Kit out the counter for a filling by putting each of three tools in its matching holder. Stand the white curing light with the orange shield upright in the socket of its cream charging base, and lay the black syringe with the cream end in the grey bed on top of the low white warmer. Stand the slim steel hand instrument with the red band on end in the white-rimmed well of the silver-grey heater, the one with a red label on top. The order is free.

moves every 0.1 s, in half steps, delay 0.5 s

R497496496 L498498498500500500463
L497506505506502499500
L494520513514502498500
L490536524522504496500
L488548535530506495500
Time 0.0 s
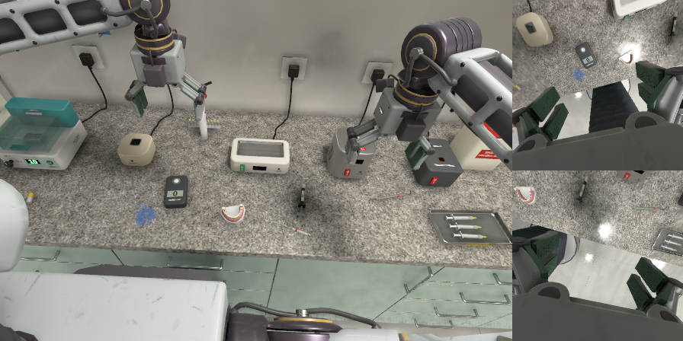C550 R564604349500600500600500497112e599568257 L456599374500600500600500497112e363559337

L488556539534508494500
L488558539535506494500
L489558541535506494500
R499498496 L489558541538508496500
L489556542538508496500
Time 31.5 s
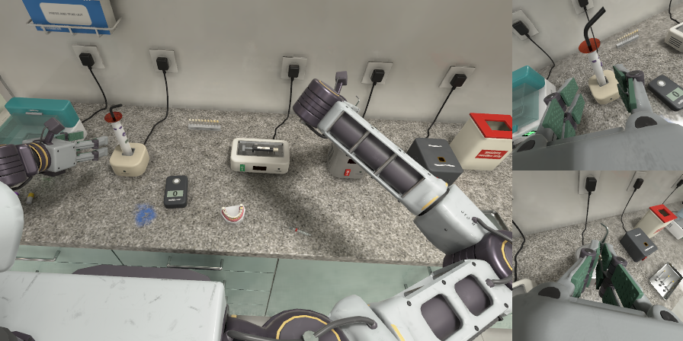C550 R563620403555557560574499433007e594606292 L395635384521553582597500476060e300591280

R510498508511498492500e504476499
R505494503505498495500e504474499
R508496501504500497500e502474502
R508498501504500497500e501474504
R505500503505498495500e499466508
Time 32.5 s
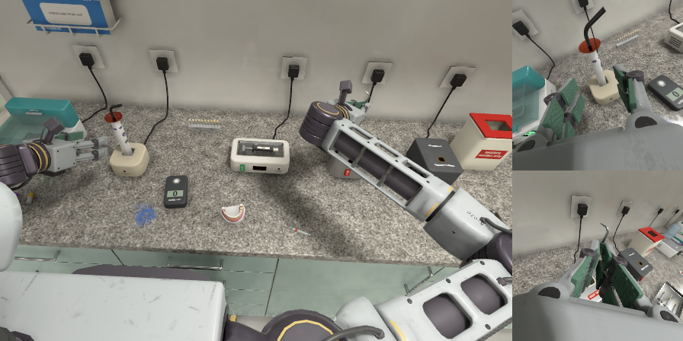C550 R572621409563535569574500433007e596600289 L395635384521553582597500476060e300591280

R504524499502500498500e491466516
R502524500e491470516
R498530498e489478518
R496532499e488480522
R496536499e484480527
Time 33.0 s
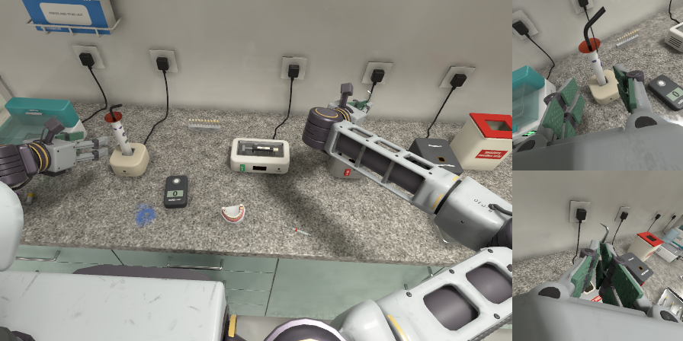C550 R574622411564530571574500433007e596590290 L395635384521553582597500476060e300591280

R496540501e481480532
R496538503e479478532
R496534501e481484530
R498522498e487494520
R500510498e492498514
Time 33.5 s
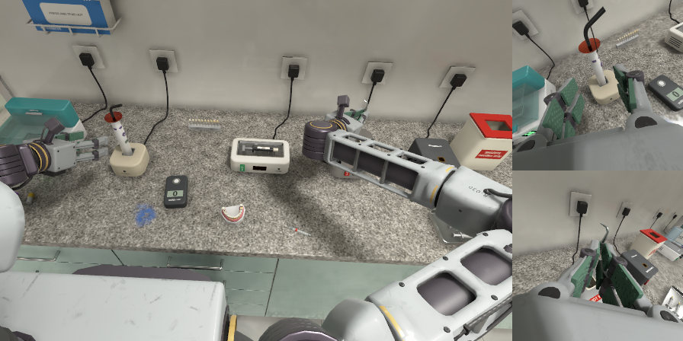C550 R574631411564529571574500433007e594583293 L395635384521553582597500476060e300591280

Re493496509
hold
hold
hold
hold
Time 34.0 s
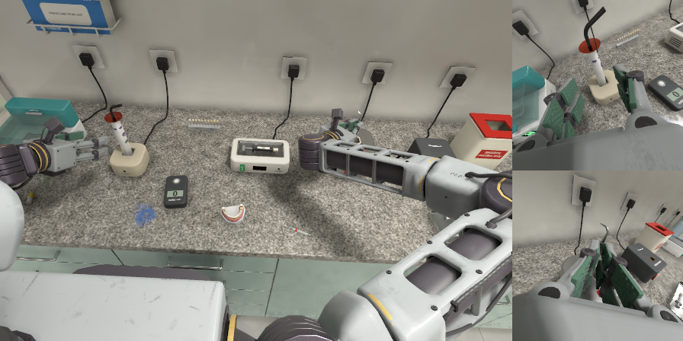C550 R574641412565529571574500433007e590578299 L395635384521553582597500476060e300591280

R499496496500500500540
R499496496500500500540
R500496498500500500540
R500496498500500500535
hold
hold
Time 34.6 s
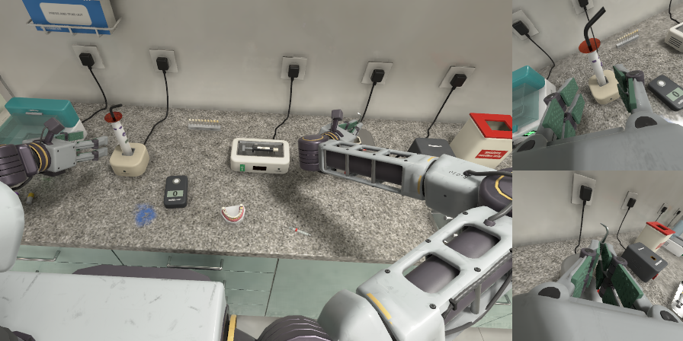C550 R574641412564529571574500433007e590578299 L395635384521553582597500476060e300591280

hold
hold
R497496496
R487488484
R472476468
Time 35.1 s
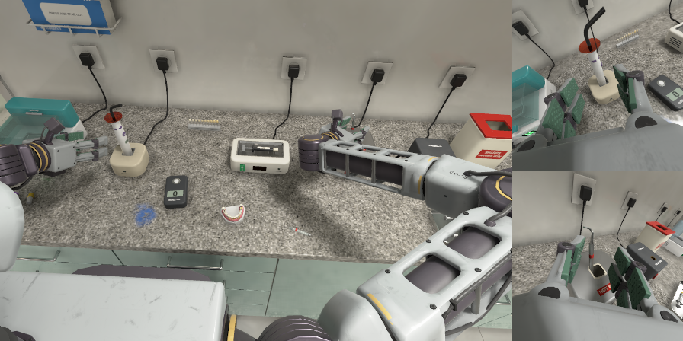C550 R574641412564529571574500433050e590578299 L395635384521553582597500476060e300591280

R457466451e509506484
R447460440e515520479
R447458438e509516484
R452460443e505506491
R460468458
R473478472
R487488484
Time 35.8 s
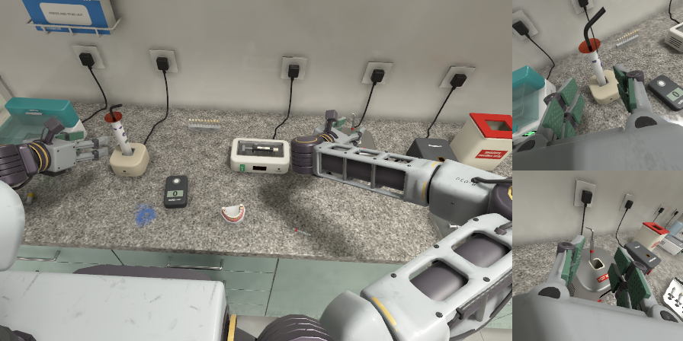C550 R567636404564529571574500433050e591578296 L395635384521553582597500476060e300591280

hold
hold
hold
hold
hold
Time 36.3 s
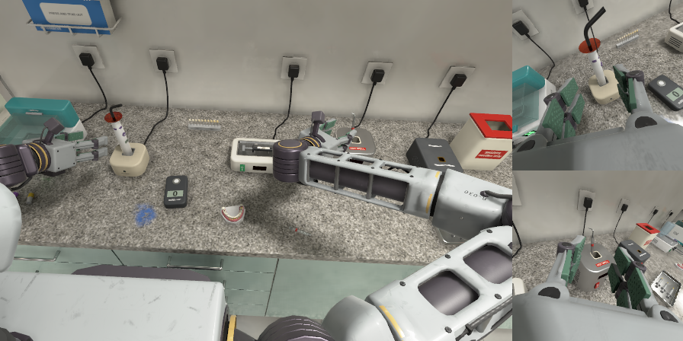C550 R556628393564529571574500433050e594580292 L395635384521553582597500476060e300591280

hold
hold
hold
hold
hold
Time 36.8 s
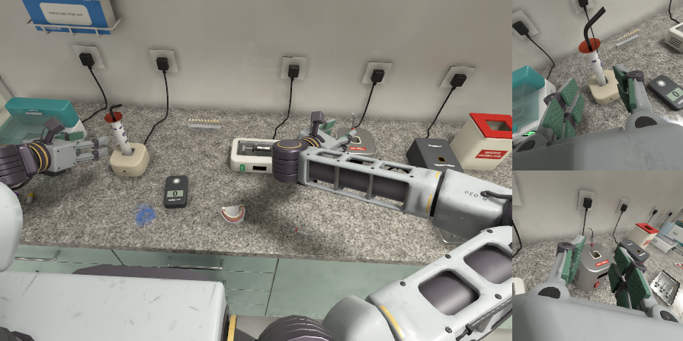C550 R556628393564529571574500433050e594580292 L395635384521553582597500476060e300591280

hold
hold
hold
hold
hold
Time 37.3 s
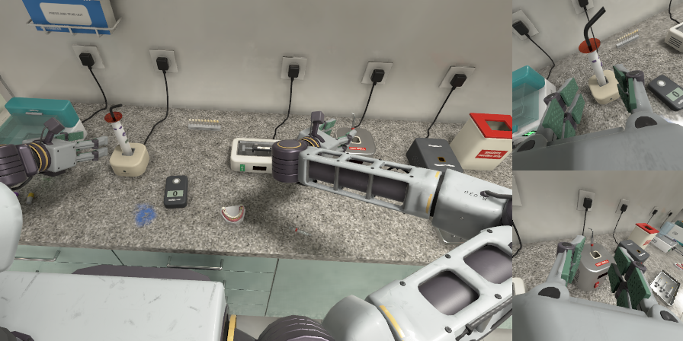C550 R556628393564529571574500433050e594580292 L395635384521553582597500476060e300591280

done
